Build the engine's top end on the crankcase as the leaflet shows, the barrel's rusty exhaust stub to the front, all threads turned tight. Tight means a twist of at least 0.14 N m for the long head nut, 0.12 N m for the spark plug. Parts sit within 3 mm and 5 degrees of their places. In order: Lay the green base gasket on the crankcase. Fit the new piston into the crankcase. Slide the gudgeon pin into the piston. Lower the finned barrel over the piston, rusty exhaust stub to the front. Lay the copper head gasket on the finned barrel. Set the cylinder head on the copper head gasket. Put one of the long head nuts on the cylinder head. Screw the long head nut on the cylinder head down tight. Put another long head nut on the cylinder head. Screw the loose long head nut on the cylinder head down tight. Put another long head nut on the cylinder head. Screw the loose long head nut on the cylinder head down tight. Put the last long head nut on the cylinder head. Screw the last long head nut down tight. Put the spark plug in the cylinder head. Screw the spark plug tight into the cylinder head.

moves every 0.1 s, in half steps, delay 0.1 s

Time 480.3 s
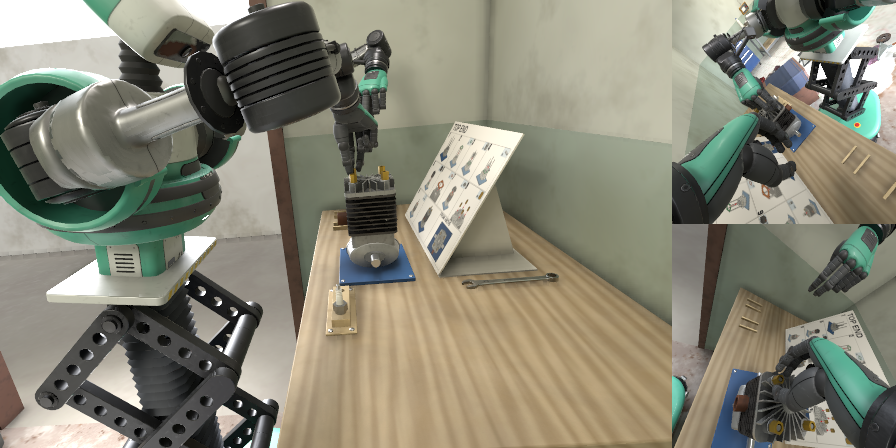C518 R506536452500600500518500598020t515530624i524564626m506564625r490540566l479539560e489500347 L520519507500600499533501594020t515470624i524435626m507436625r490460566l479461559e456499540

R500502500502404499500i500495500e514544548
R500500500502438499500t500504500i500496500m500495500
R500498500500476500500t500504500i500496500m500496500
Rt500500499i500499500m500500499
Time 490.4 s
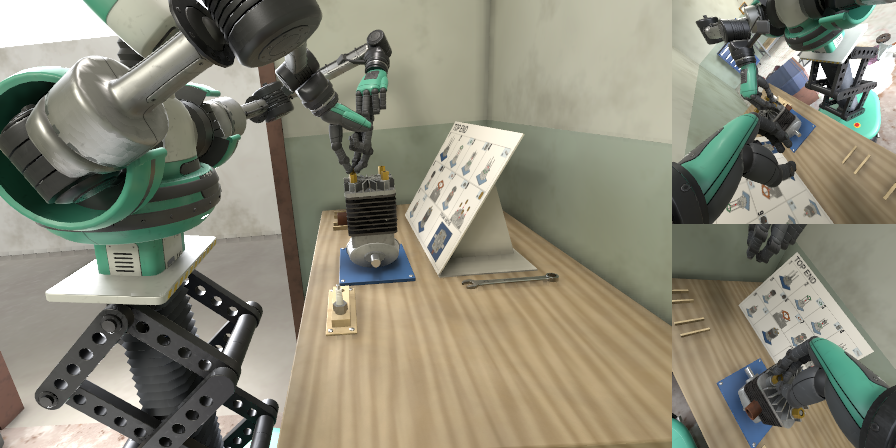C518 R506536451500600500596500529002t510538623i524557626m506555625r490540558l479541553e483475361 L520519507500600499533501594020t515470624i524435626m507436625r490460566l479461559e456499540

Rt506497501i500503500m500505500r500500503l500500503
Rt506491502i500507500m500509501r499502506l500499503
Rt505491502i500507500m500508501r499501505l500499502
R499500502498500501500m500506500l500500502
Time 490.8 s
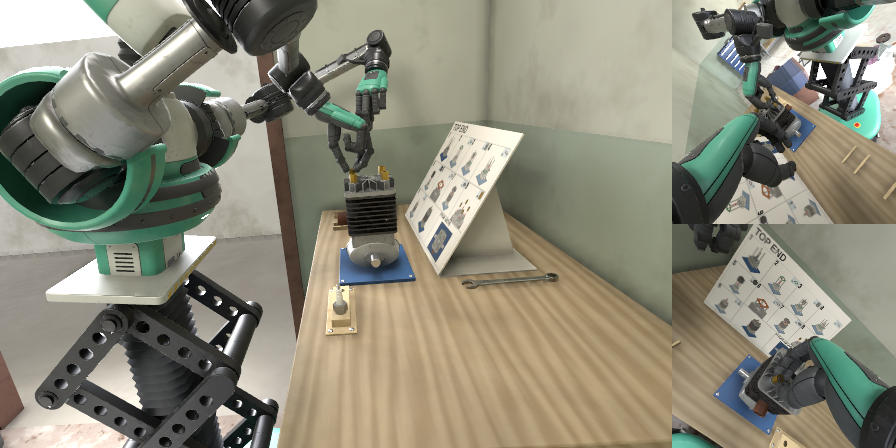C518 R505535452500600501599500511013t515533624i524561625m506562625r490541562l479540555e483474364 L520519507500600499533501594020t515470624i524435626m507436625r490460566l479461559e456499540

Rt500498500m500502500r500500502l500500502
Rr500500502
Rm500499500l500500502
Rr500499501
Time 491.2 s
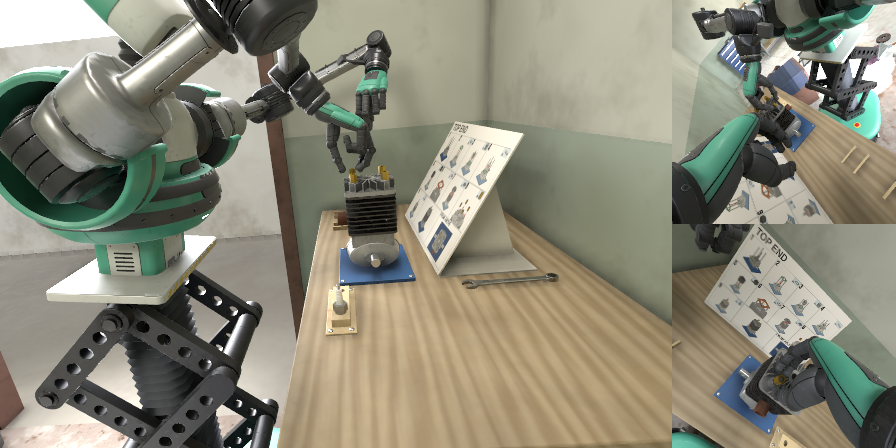C518 R505535452500600500599500510020t515529624i524564625m506565626r490541565l478539557e483474365 L520519507500600499533501594020t515470624i524435626m507436625r490460566l479461559e456499540

hold
Rl501500501
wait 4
R500500500500458500500
R502500499500416500500t500503500i499497500m500497500e511534426
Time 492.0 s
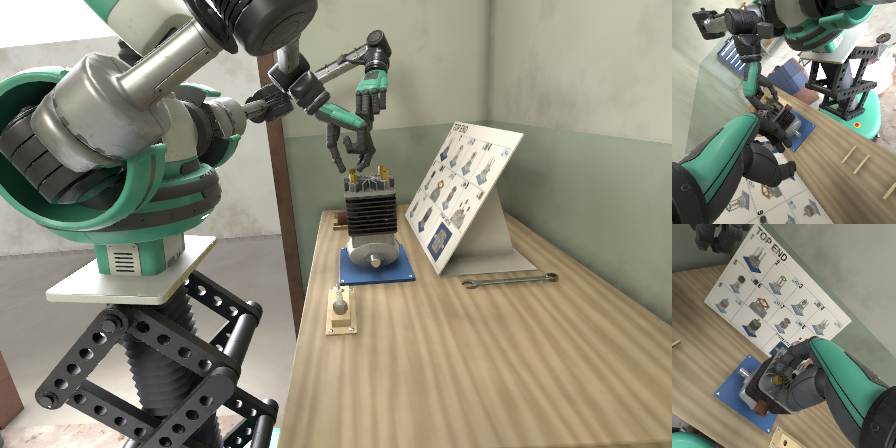C518 R505535452500600500599500511020t515529624i524565625m506564625r490540566l479540559e483474365 L520519507500600499533501594020t515470624i524435626m507436625r490460566l479461559e456499540

R503502495500396500500t500505500i499495500m500495500
R503502495502400499500t500505500i500495500m500495500e509552426
R501500498502436499500t500505500i500495500m500495500
R502498501502476499500t500504500i500495500m500495500
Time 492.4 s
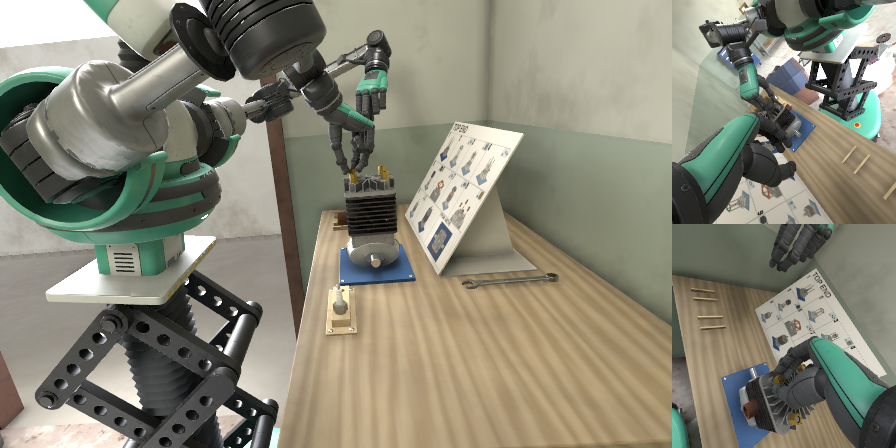C518 R506536452500600499572501569012t515533624i524560625m506560626r490540566l479540559e485483350 L520519507500600499533501594020t515470624i524435626m507436625r490460566l479461559e456499540

Rt500505500i500499500m500495500
R498500501500506500500t500501500i500498500m500499500
R498500501500542500500t502516494i499493497m500494496r500500498l500500499
R496500501500580500500t504529487i497486494m499488493r500500497l500500497e491454555
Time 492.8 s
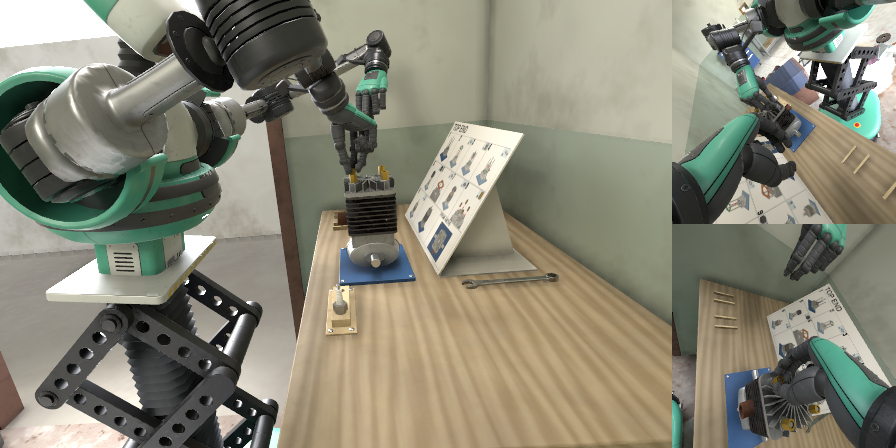C518 R506536452500600500566500575008t515534625i524558626m506557626r490540566l479540559e485484348 L520519507500600499533501594020t515470624i524435626m507436625r490460566l479461559e456499540

R497498503500602500500t505534483i496483493m499484491
R497496505500600500500t508535481i496483492m499482490r500500497l501500498e487454588
R499496502500566500500m499481489r500500497l501501498
Rt511525489i498488495m499484492r500500498
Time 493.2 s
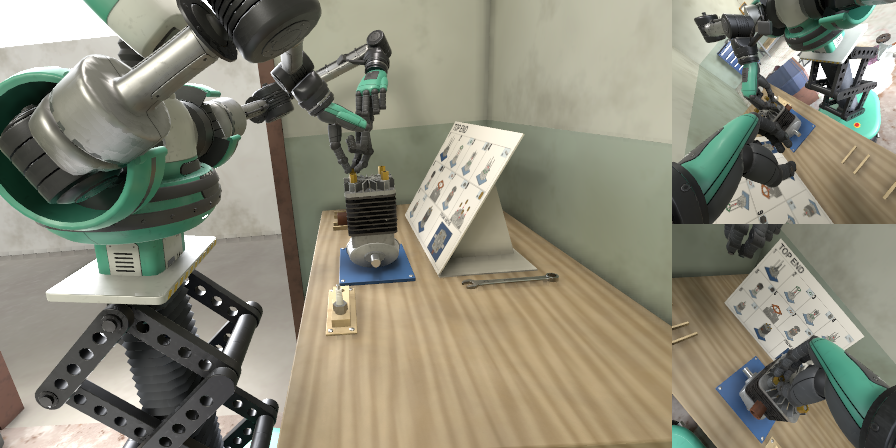C518 R506535452500600500599500515000t508545621i523552624m506557625r490540563l479540556e483474364 L520519507500600499533501594020t515470624i524435626m507436625r490460566l479461559e456499540

Rt505502500i500499500m500496498r500500501l500500501
R494502502t502492503i500505502m499502501
Rt501491503i500506502m499503501
Rt501491502i500506501m500503500
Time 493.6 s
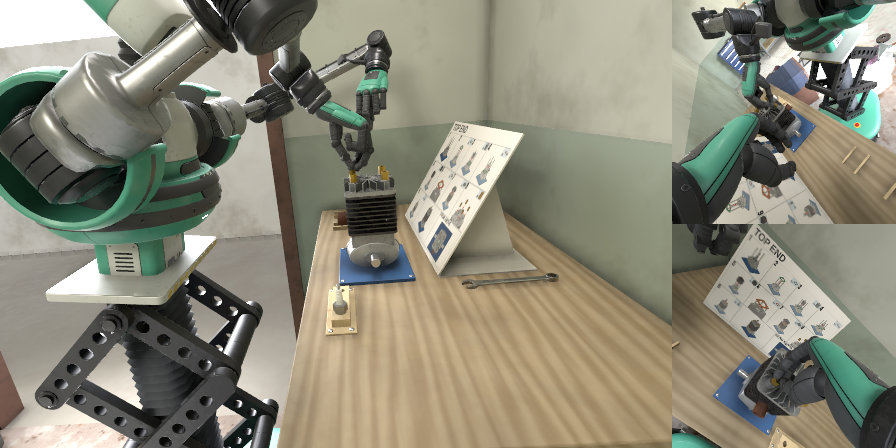C518 R506535452500600501599500510000t508545621i523552624m507557626r490540563l479540556e483474364 L520519507499600499533501594020t515470624i524435626m507436625r490460566l479461559e456499540

Rt500493501i500504500m500503499
R498502501500500500500t501492501i500507500m500505500r500500501
Rt503493501i500508501m500505500r500500502l500500501
Rt504495501i500506501l500500502
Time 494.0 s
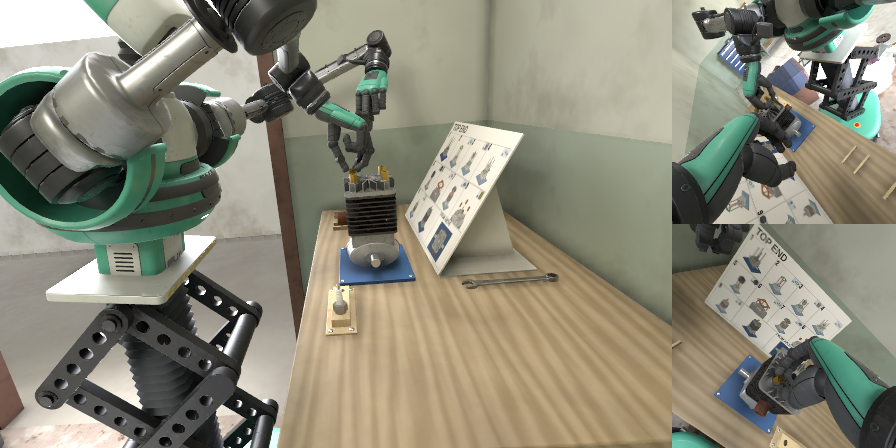C518 R505535452500600500599500510014t509533624i523561625m506563626r490540564l479540557e483474365 L520519507499600499533501594020t515470624i524435626m507436625r490460566l479461559e456499540

Rt504498500i501502500m500501499r500500502
Rm500499500
Rt502500500m500499500l500499501
hold
hold
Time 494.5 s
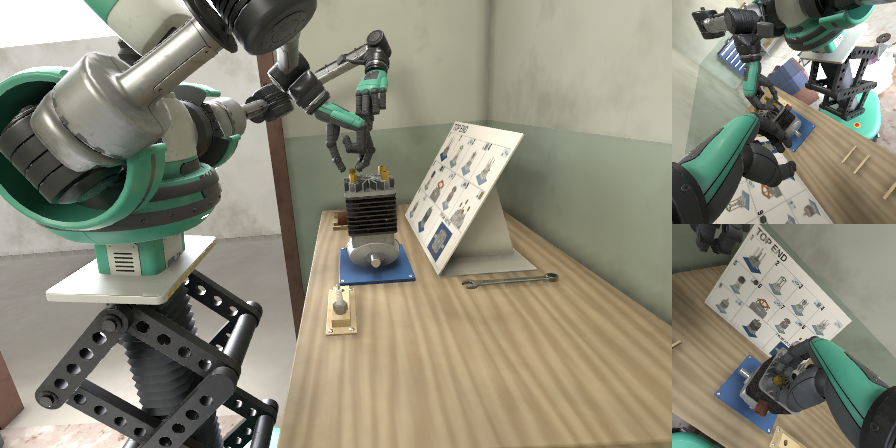C518 R505535452500600500599500510020t515530624i524565625m506565625r490540566l478539559e483474365 L520519507500600499533501594020t515470624i524435626m507436625r490460566l479461559e456499540

R500500500
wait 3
R500500500500474500500
R502500499500446500500t500502500i500498500m500497500
R503502497500434500500t500504500i500495500m500495500
R501502496500438500500m500495500e505524446
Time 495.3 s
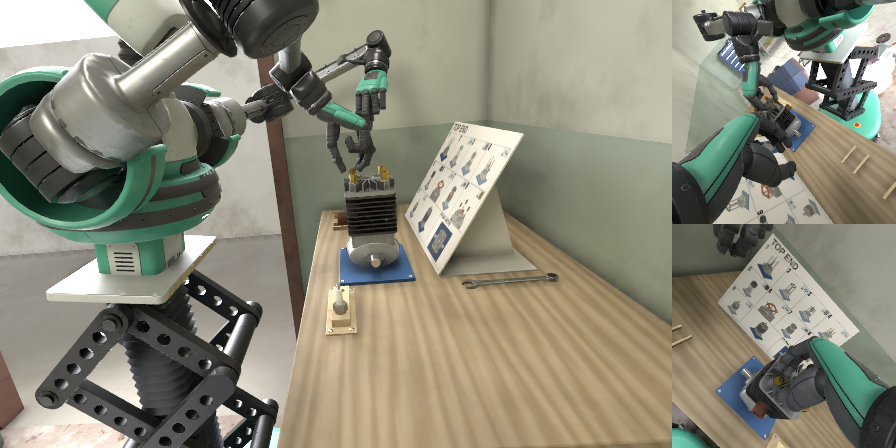C518 R505535452500600500596500528019t515530624i524564625m506564625r490540566l478539559e484476360 L520519507500600499533501594020t515470624i524435626m507436625r490460566l479461559e456499540

R501500498502460499500t500504500i500495500m500494500
Rt500503500i500495500m500494500
R498500501500498500500t500501500i500495500m500494500
R498500501500504500500t500499500i500495500m500500499
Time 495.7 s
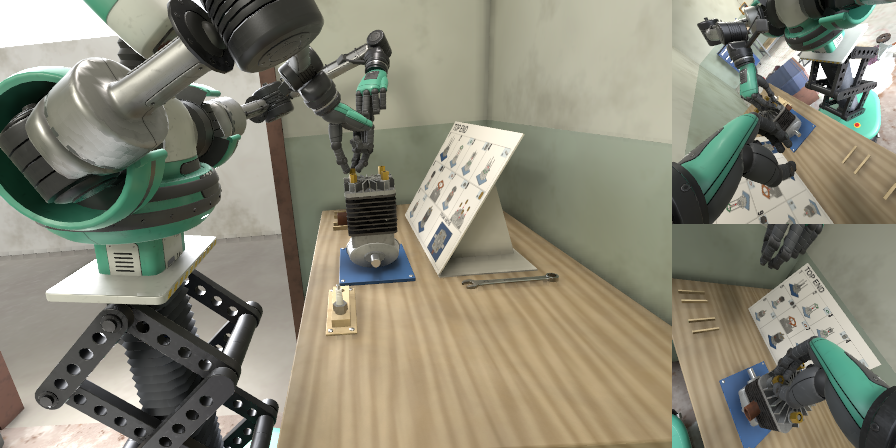C518 R506536452500600501583500556009t515534624i524558625m506558626r490540566l478539559e485479352 L520519507500600499533501594020t515470624i524435626m507436625r490460566l479461559e456499540

R498500501500528500500t500502500i499499500m500497499
R496500501500552500500t502516495i498494497m499491495r500501499l501500499
R496498501498564501500t504529488i497488494m499484492r500500497l501500497
R496498501498562501500t505536481i496483491m499479488e491474559
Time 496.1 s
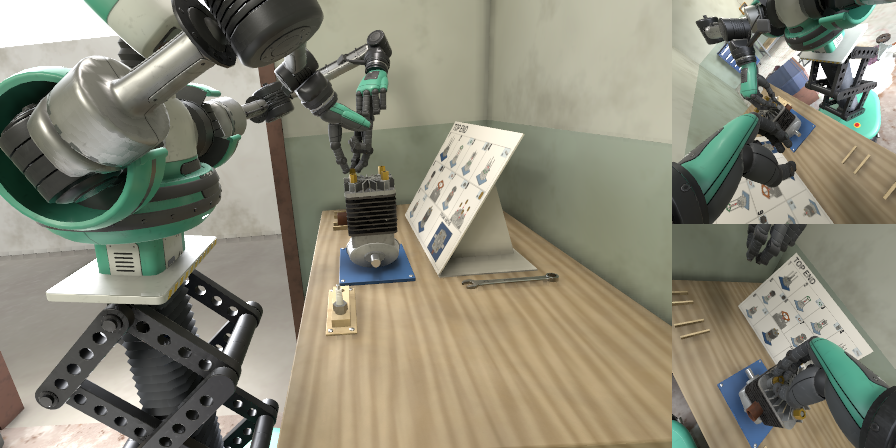C518 R506536452500600501592500539006t515535624i524555625m506557626r490540566l478539559e484477357 L520519507499600499533501594020t515470624i524435626m507436625r490460566l479461559e456499540

R498498501500542500500t504532483i496485493m498478487r500500497l501500497
Rt502521490i498492497m499481490
Rt502506498i501497499m500493497r500500501l500500501
Rt502498500i502501500m502502501
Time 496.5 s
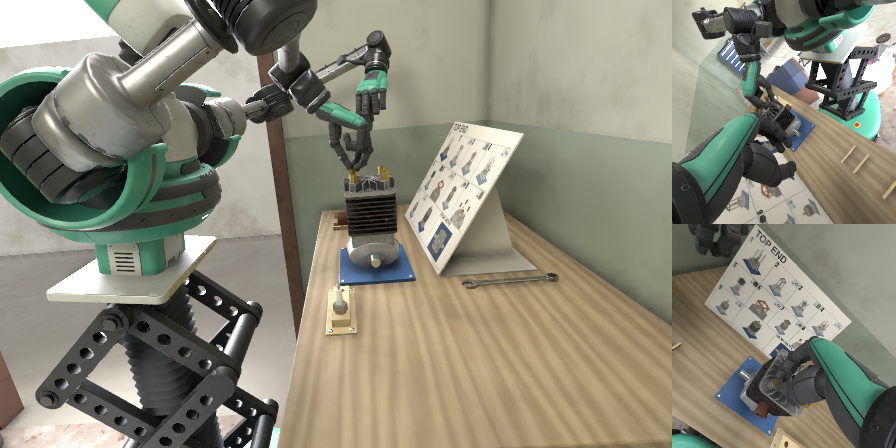C518 R506535453500600501600500510000t515542622i521550623m502555625r490540562l479539556e483474365 L520519508500600499533501594020t515470624i524435626m507436625r490460566l479461559e456499540

Rt501497501i501502500m504506502
Rt501495501i500502500m502506502
Ri500501499m501506501
Rt500492500i501507500m501508500
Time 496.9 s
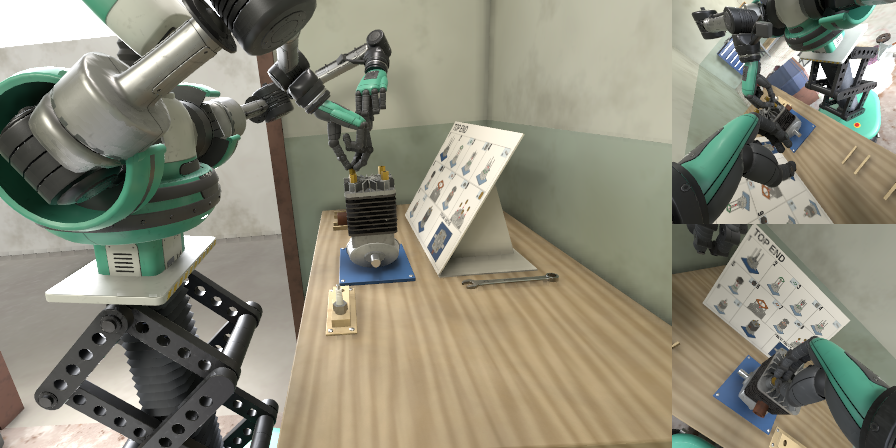C518 R506535452500600501600500510002t516539623i523553623m506560627r490540564l479539557e483474365 L520519507500600499533501594020t515470624i524435626m507436625r490460566l479461559e456499540

Rt500490501i501511502r500500501l500500501
R499500498t499491501i501511502m500503499r500500502l500500502
Rt499497501i500505501m500499499
Ri500501501
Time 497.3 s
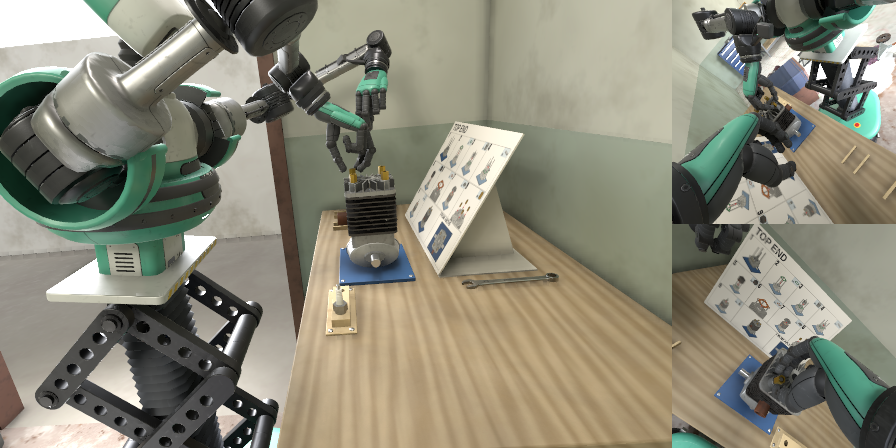C518 R505535452500600500599500510020t516530623i524563625m507566626r490540565l479539558e483474365 L520519507500600499533501594020t515470624i524435626m507436625r490460566l479461559e456499540

hold
hold
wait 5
R500486500
R500472500
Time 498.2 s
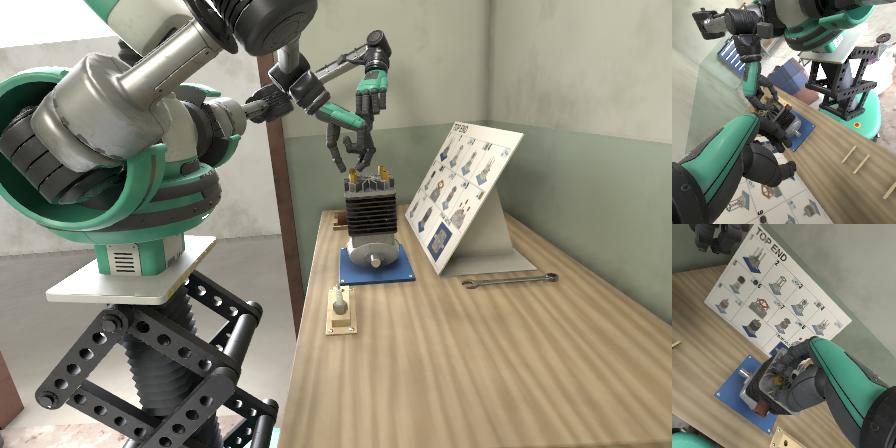C518 R505535452500600500599500510020t515530624i524564626m507565625r490540566l479539559e483474365 L520519507500600499533501594020t515470624i524435626m507436625r490460566l479461559e456499540

R499462498
R499462498
R500474500
hold
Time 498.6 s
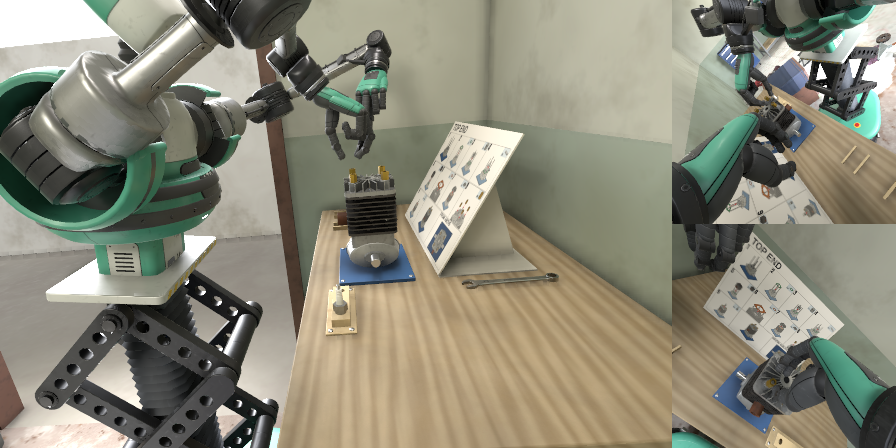C518 R506527452500600500599500510020t515530624i524564626m507565625r490540566l479539559e482472364 L520519507500600499533501594020t515470624i524435626m507436625r490460566l479461559e456499540

R498498501
hold
R498500494500498500500t500497501i500503500m500502500
R495500470500484500500t500492501i500508500m500507500
R494500443500470500500t500492500m500507500e494506418
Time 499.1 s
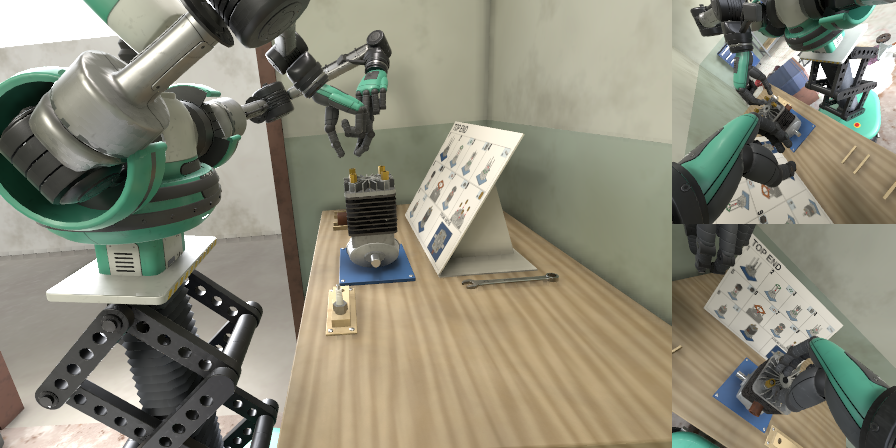C518 R505527451500600500599500512023t515528624i524566626m507566625r490540566l479539559e482472360 L520519507500600499533501594020t515470624i524435626m507436625r490460566l479461559e456499540

R490498426500462500500
R489498420500460500500
R489500422500460500500
R490500424500460500500
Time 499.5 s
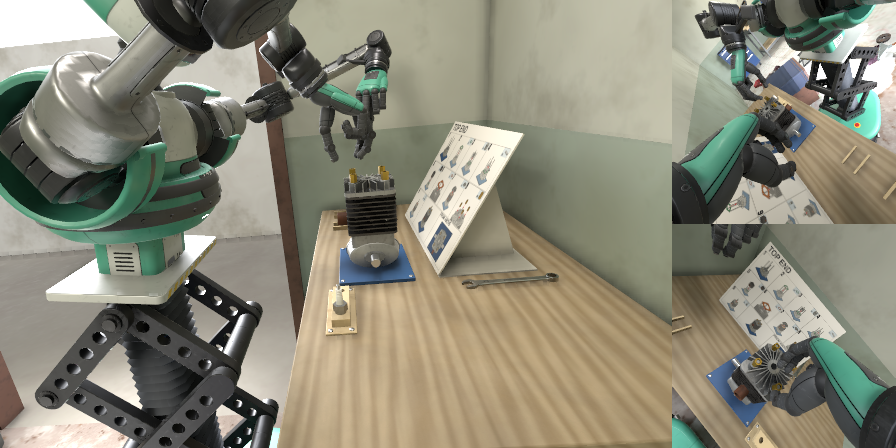C518 R503527436500600501592500539035t515521624i524572626m507572625r490540566l479539559e478477338 L520519507500600499533501594020t515470624i524435626m507436625r490460566l479461559e456499540

R490502426498460501500
R490502426498462501500e456542409
R491508429500462500500e450540417
R493516433500460500500
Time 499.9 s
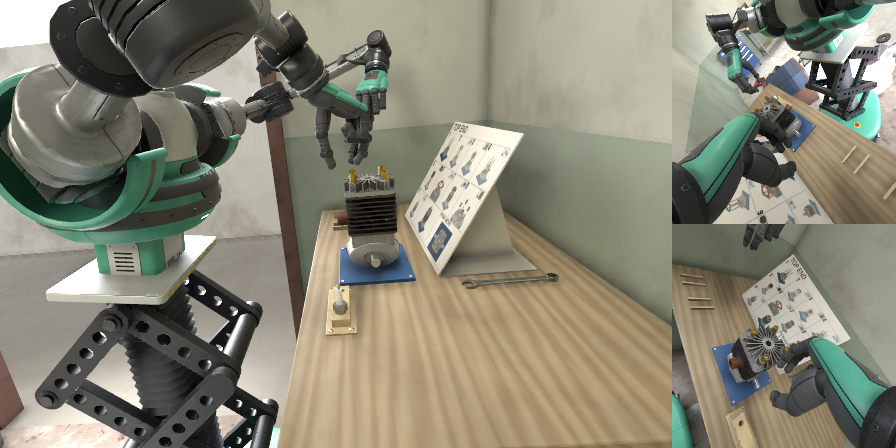C518 R501528421500600500578500563036t515521624i524572626m507572625r490540566l479539559e469486318 L520519507500600499533501594020t515470624i524435626m507436625r490460566l479461559e456499540

R492524438498460501500
R491532442498460501500
R493540450500460500500
R494548454500458500500
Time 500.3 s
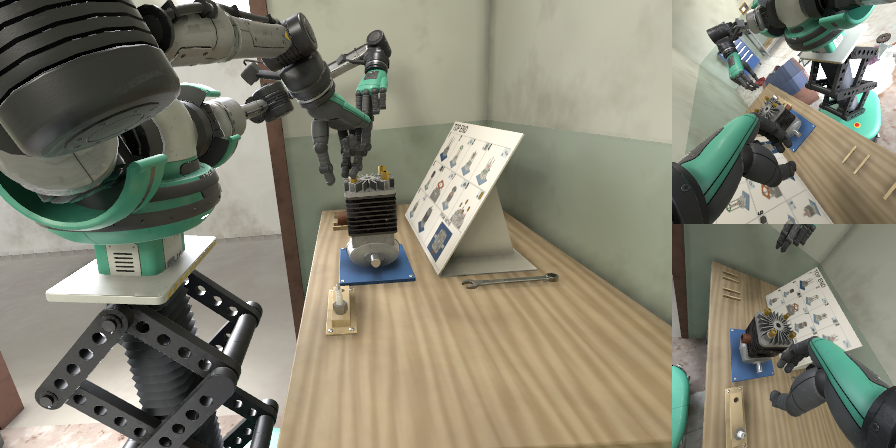C518 R499534408500600501556499583036t515521624i524572626m507572625r490540566l479539559e460496306 L520519507500600499533501594020t515470624i524435626m507436625r490460566l479461559e456499540

R496556457498458501500
R495560462498460501500
R495564464500460500500
R496568466499460498500
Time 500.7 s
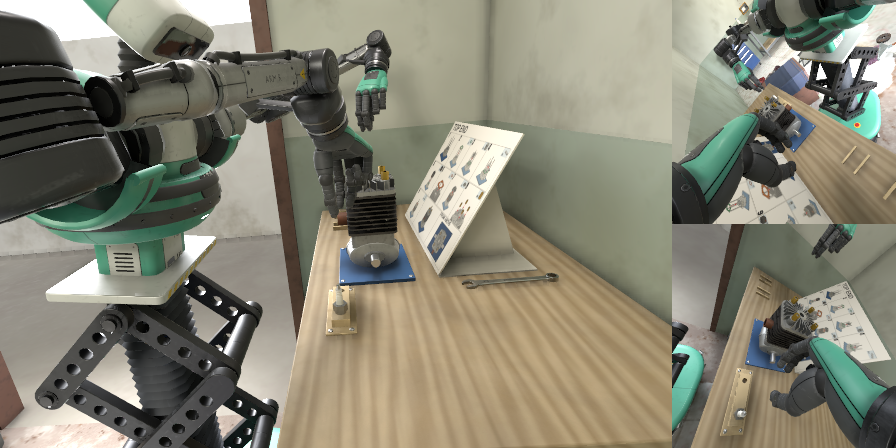C518 R498545400500600500530500596036t515521624i524572626m507572625r490540566l479539559e454505301 L520519507500600499533501594020t515470624i524435626m507436625r490460566l479461559e456499540

R496570466499460498500e488524493
R494568466498460501500e492518494
R495560468500464500500e498516501
R496550474500470500500
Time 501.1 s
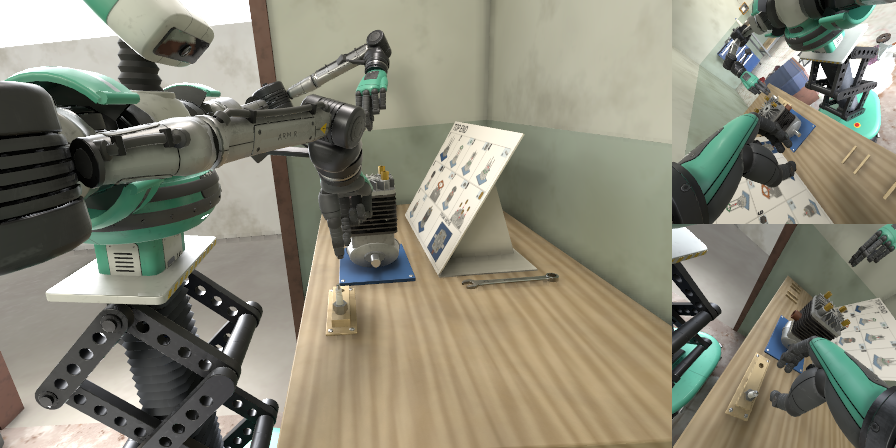C518 R497558393500600500505500600036t515521624i524572626m507572625r490540566l479539559e452508300 L520519507500600499533501594020t515470624i524435626m507436625r490460566l479461559e456499540

R497530484500482500500
R498510494500492500500
hold
hold
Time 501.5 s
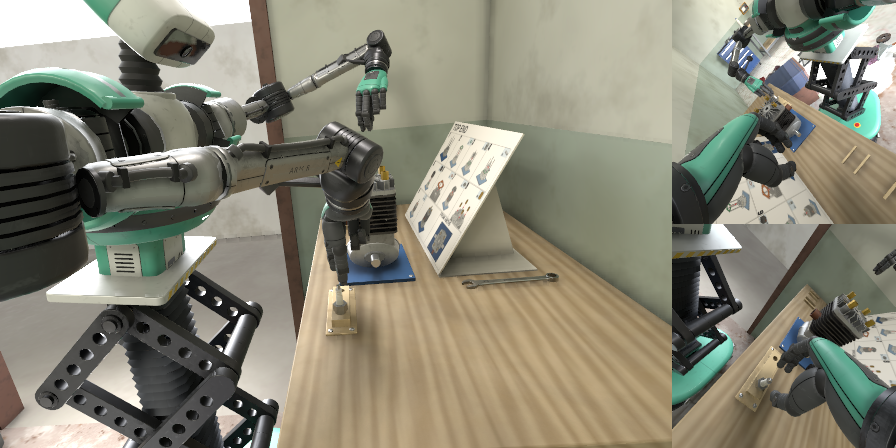C518 R496565389500600501490499599036t515521624i524572626m507572625r490540566l479539559e451511300 L520519507500600499533501594020t515470624i524435626m507436625r490460566l479461559e456499540

hold
R496516501498512501500
R492530500498522501500
R492534500500518500500
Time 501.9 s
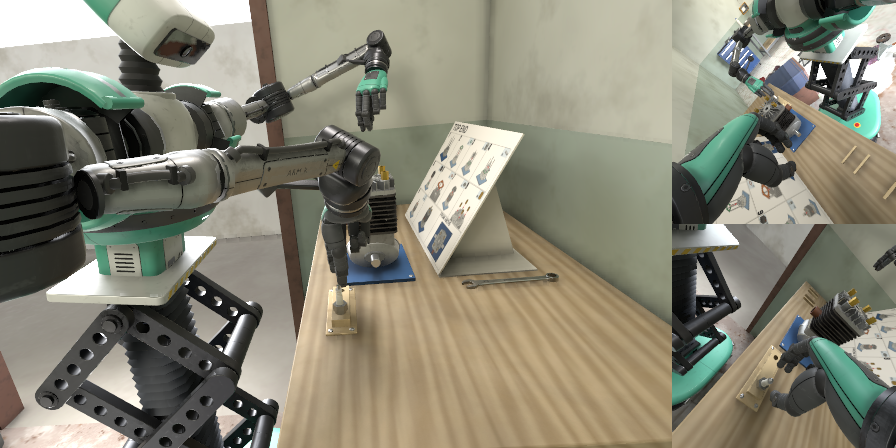C518 R495568390499600500498500600036t515521624i524572626m507572625r490540566l479539559e450511299 L520519507500600499533501594020t515470624i524435626m507436625r490460566l479461559e456499540

R494528500
R498526499
R500526500
R500526500
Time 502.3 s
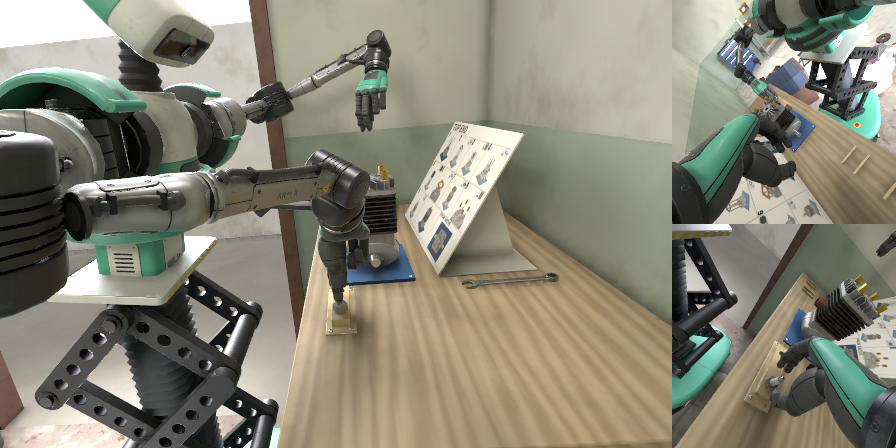C518 R495574390500600500501500600036t515521624i524572626m507572625r490540566l479539559e449513299 L520519507500600499533501594020t515470624i524435626m507436625r490460566l479461559e456499540

R500526500
R500526500
R500524500
R498516501
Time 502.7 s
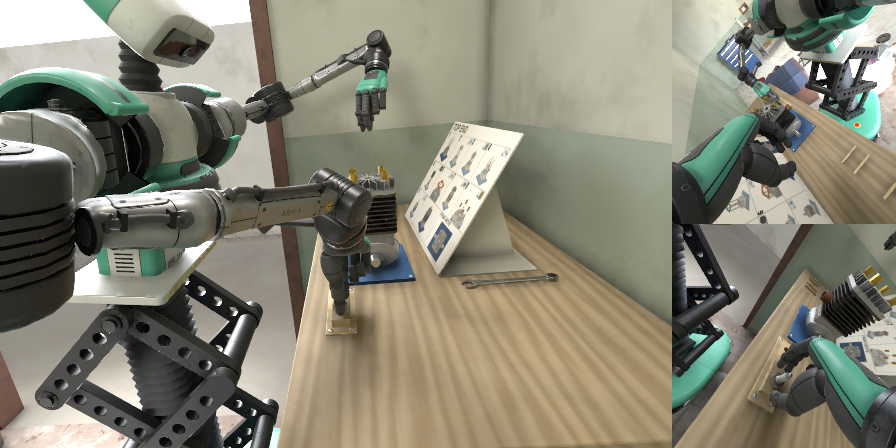C518 R495580390500600500501500600036t515521624i524572626m507572625r490540566l479539559e450515299 L520519507500600499533501594020t515470624i524435626m507436625r490460566l479461559e456499540

hold
R500500500
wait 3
Rt500506500i500493500m500494500
Rt500511500i500488500m500489500
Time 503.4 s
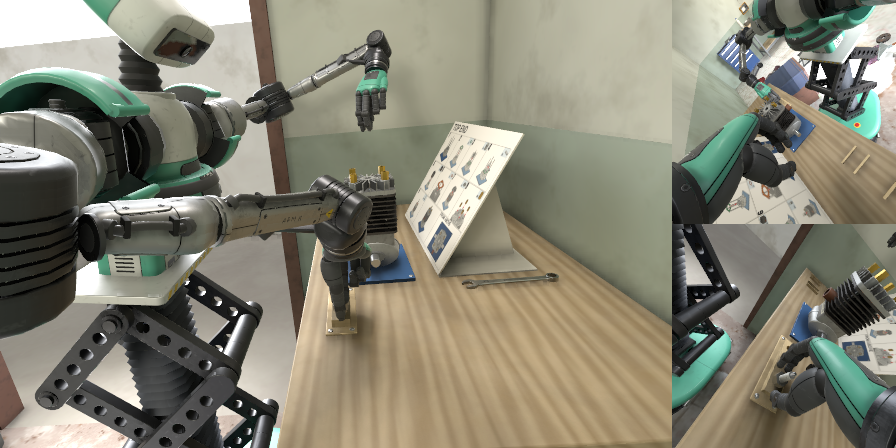C518 R495581390500600500501500600033t515522624i524570626m507571625r490540566l479539559e450515299 L520519507500600499533501594020t515470624i524435626m507436625r490460566l479461559e456499540

Rt500505499i499497499m500498499r500501500
Rt501516496i499492497m499493497r500501498l500500499
Rt500502500i500497500m500496500r500501500l500500501
Rt500495501i500502501m500497501r500500501
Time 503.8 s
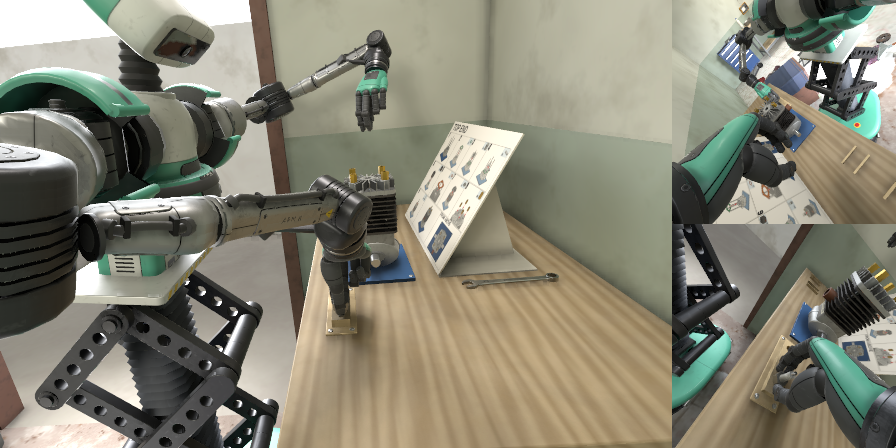C518 R495581390500600500501500600017t515532623i524564625m506564624r490541565l478539559e450515299 L520519507500600499533501594020t515470624i524435626m507436625r490460566l479461559e456499540

Rt501508498i499496499m500498499r499500500l501500500
Rt503524491i498490496m499493496r500500497l501500497
Rt502521493i499491497
Ri498489496m500493497r500500497
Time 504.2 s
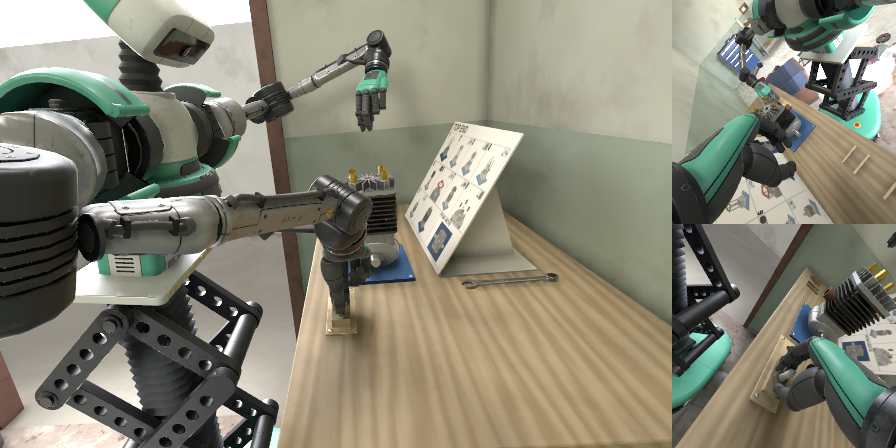C518 R495581390500600500501500600014t515534623i524563625m506562624r490541564l479539558e450515299 L520519507500600499533501594020t515470624i524435626m507436625r490460566l479461559e456499540

Rt503518493i498487495m500492496r500500497l501500497
Rt503520493i498485495m500490496
Rr500500497
Rt504521492m500491497r500501497l500500498
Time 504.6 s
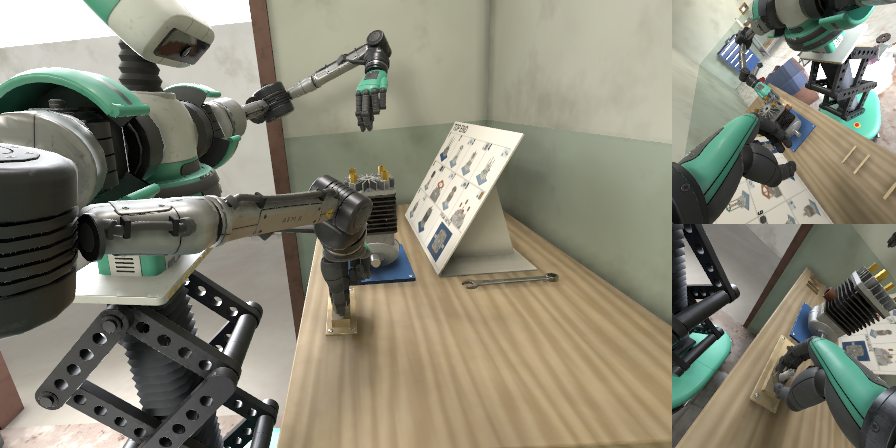C518 R495581390500600500501500600013t514534623i524563625m506560623r490540560l479539555e450515299 L520519507500600499533501594020t515470624i524435626m507436625r490460566l479461559e456499540

hold
R500496500t504520493i497488496m500493497r500501498l500501498
R500490500t504519493r499501498
R500484500t503518494m500494498
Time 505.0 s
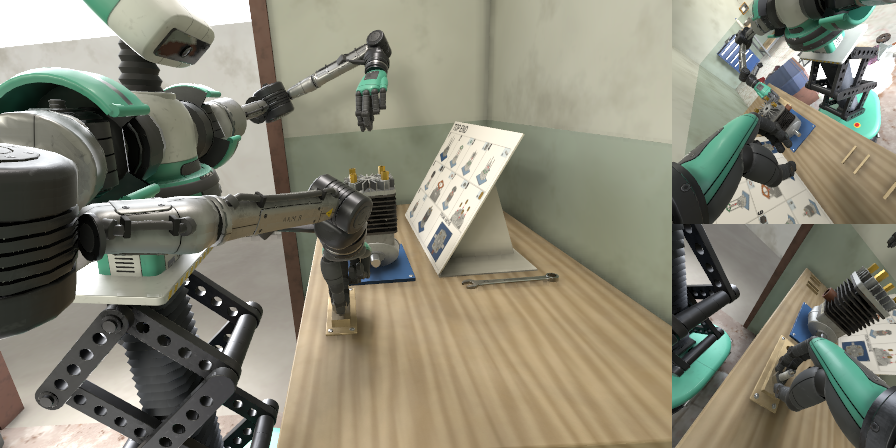C518 R495580390500600500501500600013t515533623i524563625m506560624r490541558l479540552e450515299 L520519507500600499533501594020t515470624i524435626m507436625r490460566l479461559e456499540

R500482500t503517494i498488496r500501499l500501499
R500478500m500495498r500501499
R498472501t503516495l500501499
R498464501i498489496
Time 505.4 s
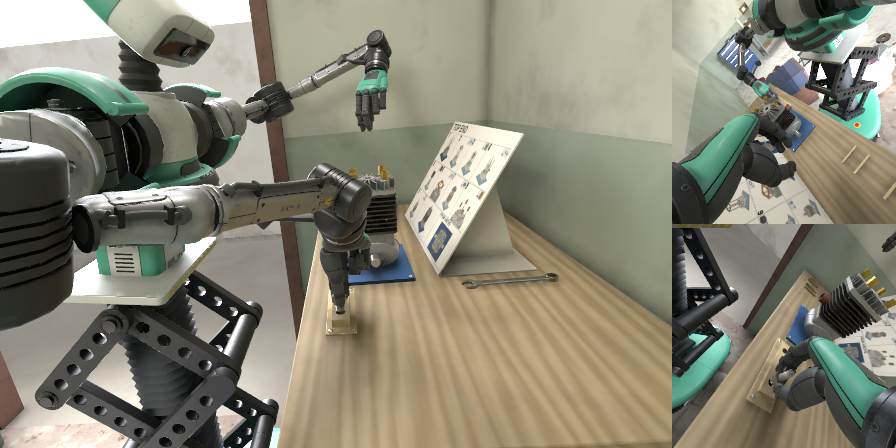C518 R495575390500600500501500600013t515533623i524563625m506560624r490542556l478541551e449514299 L520519507500600499533501594020t515470624i524435626m507436625r490460566l479461559e456499540

R500460500t503517494i498488496
R500466500t503519493i498487496m499493497
Rt503522492i498486495m499492497r500501500
R500496500t504523491i497485494m500491496
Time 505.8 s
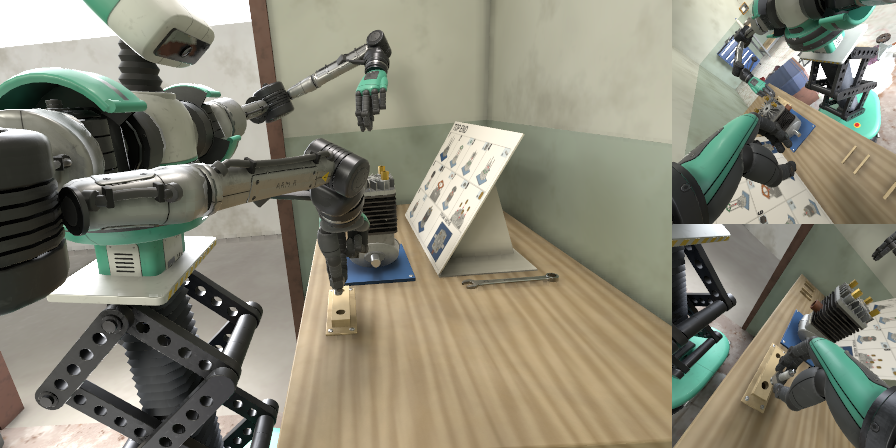C518 R495569390500600500501500600013t514533623i524563625m506560624r490543556l478541551e449512299 L520519507500600499533501594020t515470624i524435626m507436625r490460566l479461559e456499540

Rt504524491i497484494m500490496
Rm500491496
hold
Rt504522492i498485495m500492497
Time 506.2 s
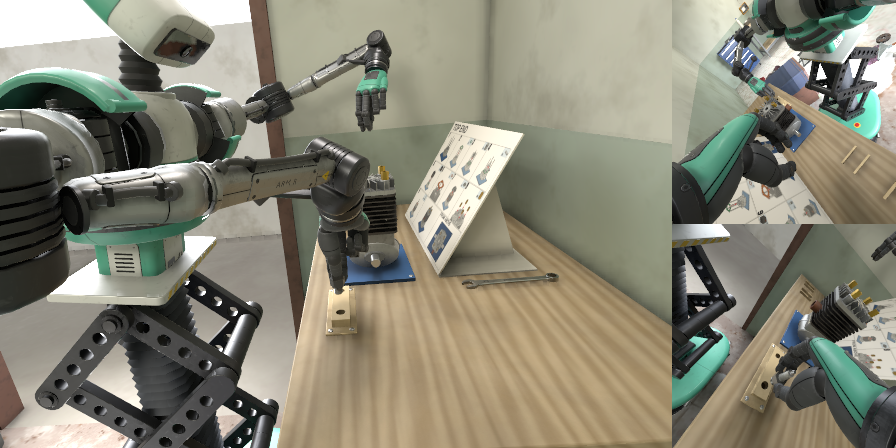C518 R495569390500600500501500600012t514533623i524562625m506559624r490543556l478541551e449512299 L520519507500600499533501594020t515470624i524435626m507436625r490460566l479461559e456499540

hold
Rt504520493i498486495m500493497
R502484508500496500500t503518494i497487496m500494498e509486503
R507458525500490500500t503516495m500495498e529482514
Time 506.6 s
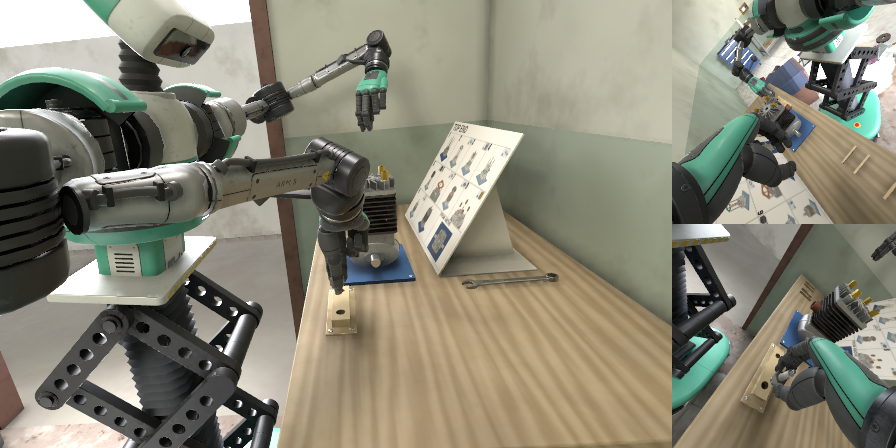C518 R495568390500600500500500600013t515533624i525562625m506560624r490543556l478541551e450511299 L520519507500600499533501594020t515470624i524435626m507436625r490460566l479461559e456499540

R515432542500484500500t503515495i497488496e550478527
R517418551500478500500t503515495i498489496m499496498
R521408556500476500500t503514496
R520406559500476500500
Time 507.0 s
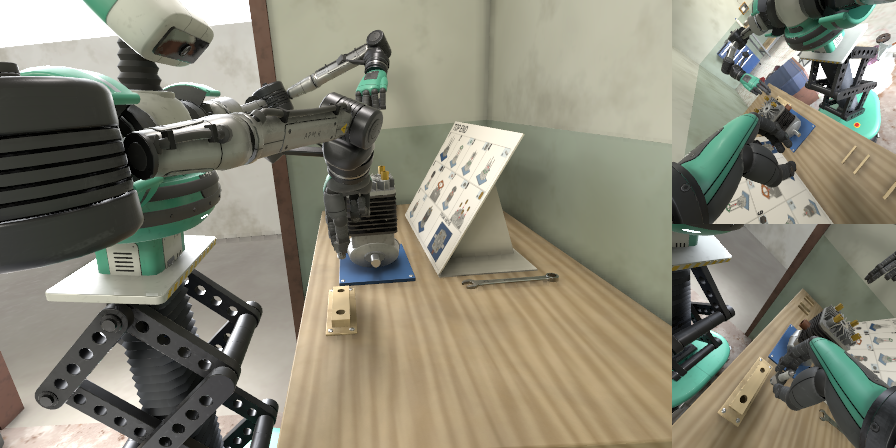C518 R499552400500600500485500599013t515533624i524562625m506560624r490543556l478541551e462507306 L520519507499600499533501594020t515470624i524435626m507436625r490460566l479461559e456499540

R518406559500476500500t503515495e562462554
R520408559500476500500
R522414566500474500500
R525426576500474500500t504516495i498488496
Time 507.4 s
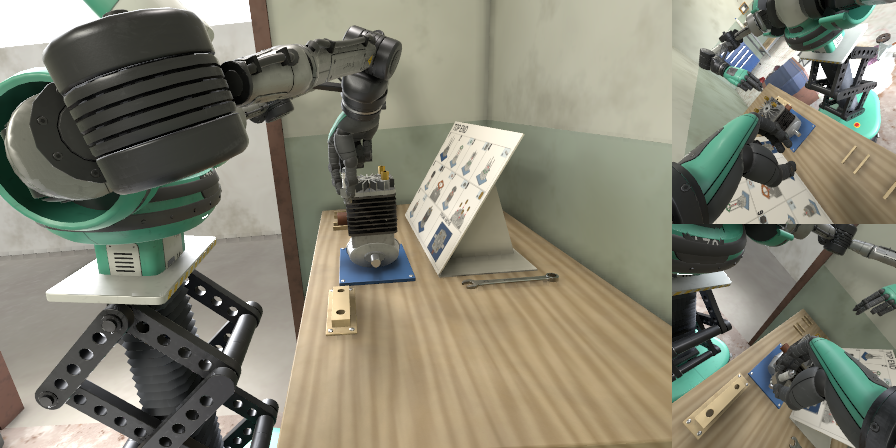C518 R503533413500600500467500595013t515533624i524562625m505560624r490543556l478541551e475499320 L520519507500600499533501594020t515470624i524435626m507436625r490460566l479461559e456499540

R530444587500474500500t504517495e558472595
R533464597502474499500e553474607
R532482599502474499500i497488496
R532496599500476500500
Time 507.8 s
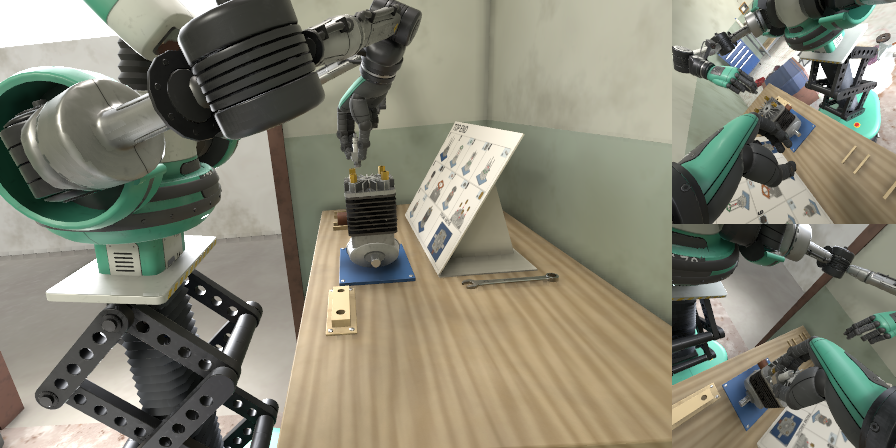C518 R509525430500600500452500588013t515533624i524562625m505560624r490543556l478541551e484495336 L520519507500600499533501594020t515470624i524435626m507436625r490460566l479461559e456499540

R528512581499482498500t503515495m501497499
R518532553501488498500t503514495i498488496
R509534524i498489496
R504518505t503513495m500497499
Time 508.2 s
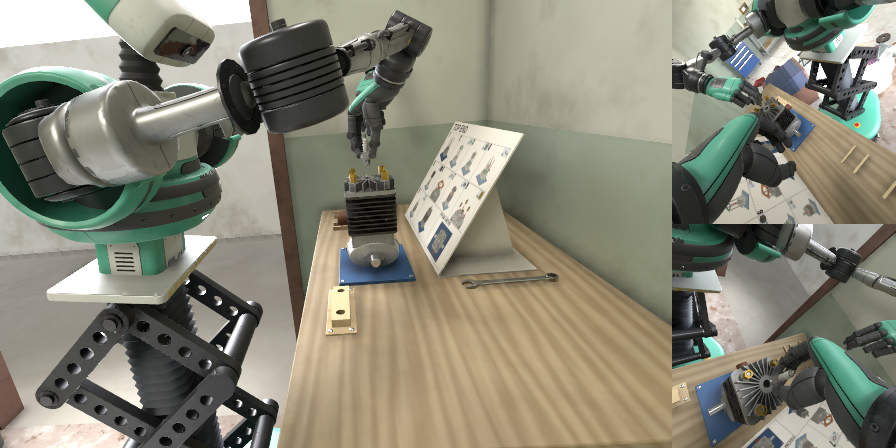C518 R514529445500600500441500581013t515533624i524562625m506560624r490543556l478541551e491497357 L520519507500600499533501594020t515470624i524435626m507436625r490460566l479461559e456499540

Rt502509497i499491497m500499500l500501500
Rt502511497i499490497
Rt503513496m500498499
Rt503514496i498489497m500497499
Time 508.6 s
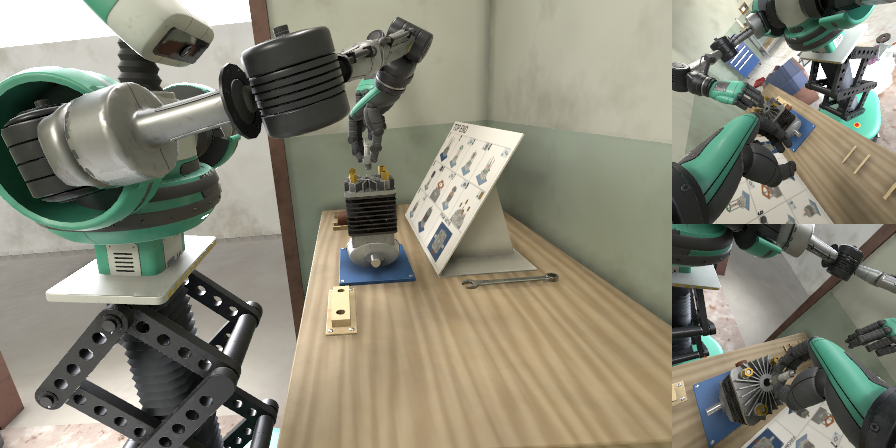C518 R514530445500600500442500581014t515532624i524562625m506560625r490543556l478542551e491497357 L520519507500600499533501594020t515470624i524435626m507436625r490460566l479461559e456499540

hold
Rt503513496
hold
R498504499t502511497i498490496m500498499
R497510497t502510497m500499499
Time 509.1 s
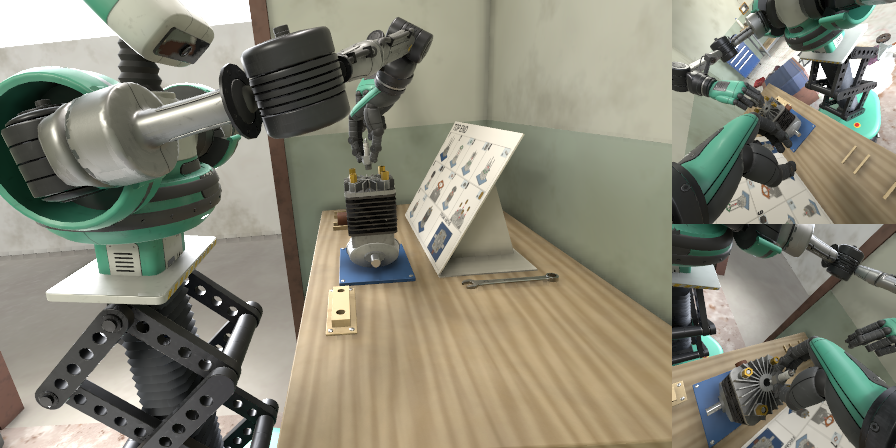C518 R514530445500600500442500581013t515533624i524562626m506560625r490543556l478542551e491497357 L520519507500600499533501594020t515470624i524435626m507436625r490460566l479461559e456499540

R499514496m500499500
R498514494t503511497e500502494
R499514496t503513496m500498499e498496492
R498508501i498490497e499500498
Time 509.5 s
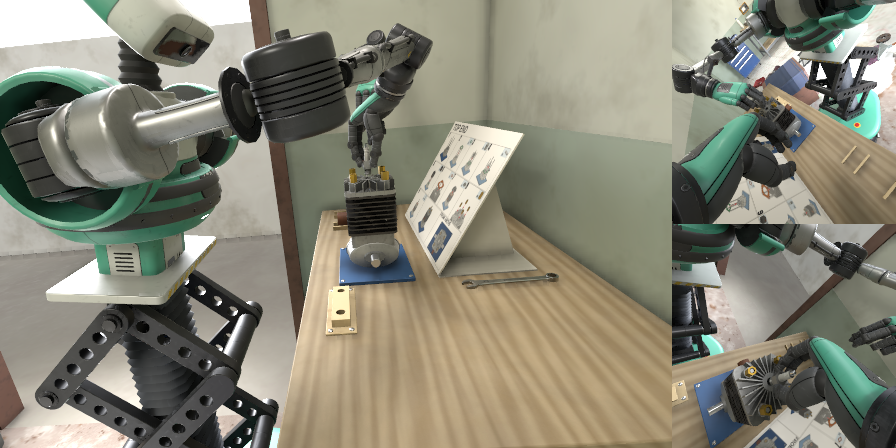C518 R514533444500600500442500581014t515532624i524562625m506560625r490543556l478542551e491498355 L520519507500600499533501594020t515470624i524435626m507436625r490460566l479461559e456499540

R499506502m500498499
R499506504
R501506502i498489496
R500504500
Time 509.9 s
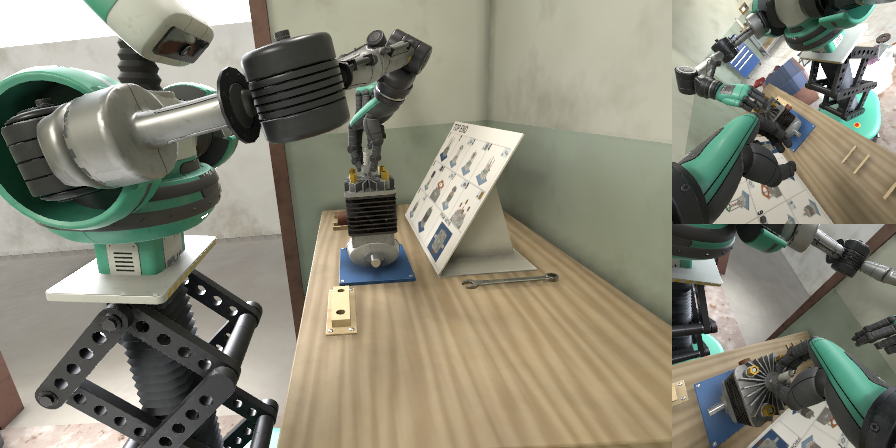C518 R514534444500600500442500581014t515533624i524562625m506560625r490543556l478542551e491499355 L520519507500600499533501594020t515470624i524435626m507436625r490460566l479461559e456499540

R499504498
R500504500
R500504500
hold
